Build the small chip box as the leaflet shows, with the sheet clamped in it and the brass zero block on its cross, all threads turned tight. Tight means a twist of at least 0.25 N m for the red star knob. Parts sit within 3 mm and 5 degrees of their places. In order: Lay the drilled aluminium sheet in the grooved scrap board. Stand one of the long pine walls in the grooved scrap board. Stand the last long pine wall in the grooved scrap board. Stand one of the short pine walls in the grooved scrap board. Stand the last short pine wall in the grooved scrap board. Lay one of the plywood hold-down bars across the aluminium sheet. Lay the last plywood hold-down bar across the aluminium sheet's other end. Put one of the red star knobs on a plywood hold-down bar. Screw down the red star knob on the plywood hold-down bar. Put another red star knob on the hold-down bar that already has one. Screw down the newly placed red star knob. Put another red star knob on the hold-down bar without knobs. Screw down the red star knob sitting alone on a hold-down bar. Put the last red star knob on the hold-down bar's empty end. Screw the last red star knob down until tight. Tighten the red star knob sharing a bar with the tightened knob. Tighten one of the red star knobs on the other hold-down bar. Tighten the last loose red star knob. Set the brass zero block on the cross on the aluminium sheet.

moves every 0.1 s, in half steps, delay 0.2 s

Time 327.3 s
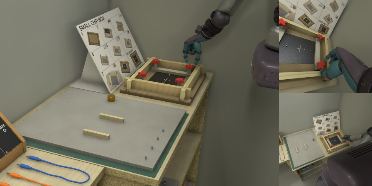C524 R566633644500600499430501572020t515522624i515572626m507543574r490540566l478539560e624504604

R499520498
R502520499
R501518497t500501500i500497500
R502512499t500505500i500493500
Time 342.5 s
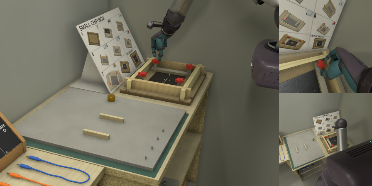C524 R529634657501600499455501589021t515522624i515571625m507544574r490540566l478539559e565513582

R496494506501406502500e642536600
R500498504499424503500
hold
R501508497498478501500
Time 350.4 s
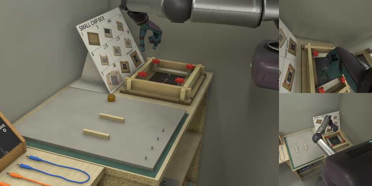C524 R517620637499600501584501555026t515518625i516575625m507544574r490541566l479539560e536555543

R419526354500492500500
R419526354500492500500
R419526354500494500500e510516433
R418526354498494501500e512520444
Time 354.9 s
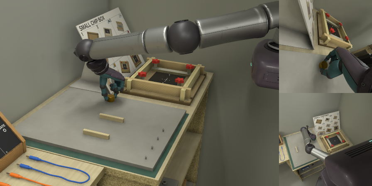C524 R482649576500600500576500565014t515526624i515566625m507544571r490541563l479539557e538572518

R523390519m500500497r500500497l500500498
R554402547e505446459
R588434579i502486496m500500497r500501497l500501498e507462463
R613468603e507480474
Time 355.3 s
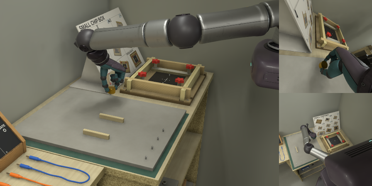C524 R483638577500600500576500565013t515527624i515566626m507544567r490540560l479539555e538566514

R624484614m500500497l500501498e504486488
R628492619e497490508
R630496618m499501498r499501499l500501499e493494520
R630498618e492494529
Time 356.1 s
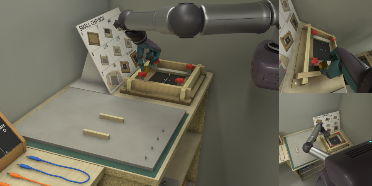C524 R518630610500600500576500565014t515527624i515566626m506545562r490542557l478541551e538558513

R578564570e494536554
R546576540e497542540
R525568518e500538522
R509544507e501528513
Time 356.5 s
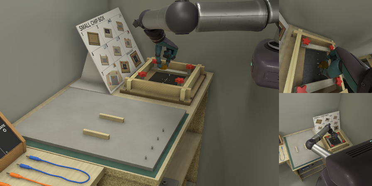C524 R536635627500600500576500565014t515527624i515566626m506545562r490542557l478541551e536560523

R505522502
hold
hold
hold
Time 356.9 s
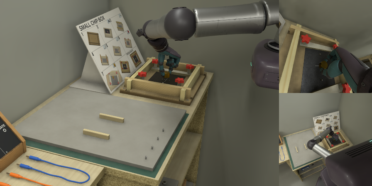C524 R539644629500600500576500565014t515527624i515566626m506545562r490542557l478541551e536565526

hold
hold
hold
R500498500
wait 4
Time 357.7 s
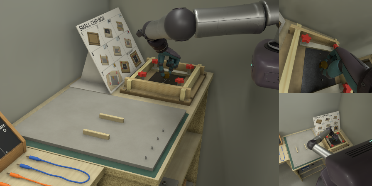C524 R538644629500600500576500565014t515527624i515566626m506545562r490542557l478541551e536565526

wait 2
R507504501
R510510503
R510514503
R506512504
R503510503
R503508501
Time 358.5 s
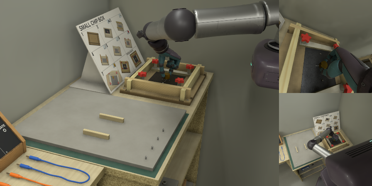C524 R539645629500600500576500565014t515527624i515566626m506545562r490542557l478541551e536566526

hold
R502502499
hold
hold
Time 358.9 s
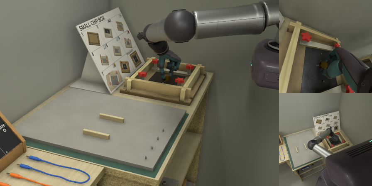C524 R539647630500600500576499565014t515527624i515566626m506545562r490542557l478541551e536567527

R501500502
hold
R501502502t502513496i502487496r500501499
hold
hold
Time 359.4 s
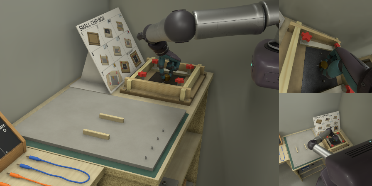C524 R539647630500600500576500565014t515527624i515566626m506545562r490542557l478541551e536567527

R502502499
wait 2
R503502501t501507499i501493499
Rt500499500i500499500
Rt500498500i500502500
Rt500496500i500504500
Rt500492500i500509500m500500502r500499502l500499502
Rt500492500m500499506r500497503l500499504
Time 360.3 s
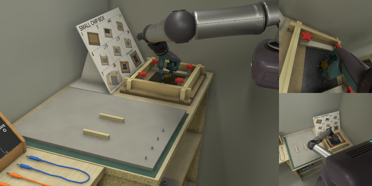C524 R539648630500600500576499565017t515524624i515568626m506545562r490543556l478541551e536567527

Rt500496500r500498506l500499503
Rm500500506r500499504l501499505
Rm500500506l501499504
Rr500500502l501499504
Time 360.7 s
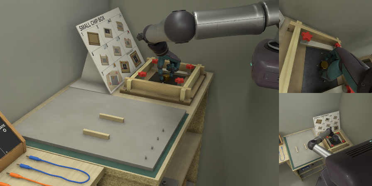C524 R539648630500600500576500565028t515517624i515576626m506544568r490540560l478540555e536567527

Rm500499504r500500502
Rm500500502r500500502
R502486499m500500501r500500502
R502466499r500500502
R502434495r500500502e497464488
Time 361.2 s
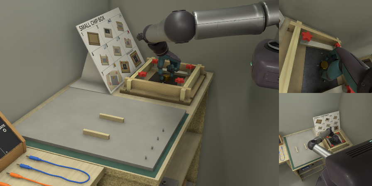C524 R539648630500600500576500565027t515518624i515576626m506543574r490540564l479539559e536567527

R504402488e500448472
R506386467e502438456
R513388436e510434429
R516406407e519442404
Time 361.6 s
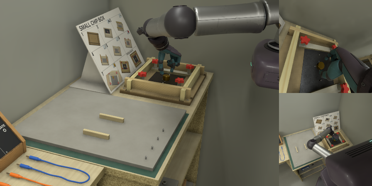C524 R539639629500600500576500565027t515518624i515576626m506544574r490540566l479539559e536562525

R521422386e531450384
R521436375e540458380
R522444373e549462381
R519452387e551468391
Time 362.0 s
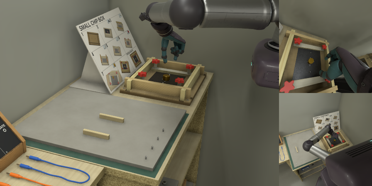C524 R541623616500600500576500565027t515518624i515576626m506544574r490540566l479539559e539552511

R517462409e545476415
R513474441
R509486468
R504494488498500501500
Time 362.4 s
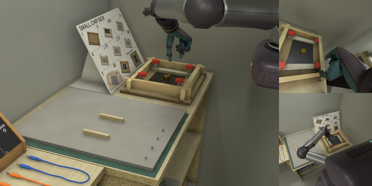C524 R544614597500600501576499565027t515518624i515576626m506544574r490540566l479539559e547546492

hold
hold
hold
hold
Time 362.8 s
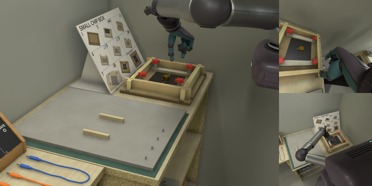C524 R544613593500600500576500565027t515518624i515576626m506544574r490540566l479539559e549545489

hold
hold
hold
hold
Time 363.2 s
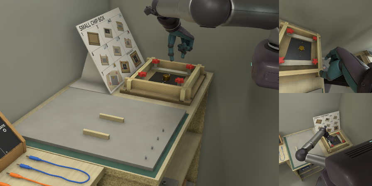C524 R544613593500600500576500565027t515518624i515576626m506544574r490540566l479539559e549545489

hold
hold
hold
hold
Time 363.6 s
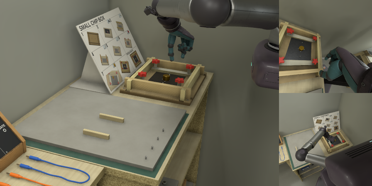C524 R544613593500600500576500565027t515518624i515576626m506544574r490540566l479539559e549545489

done
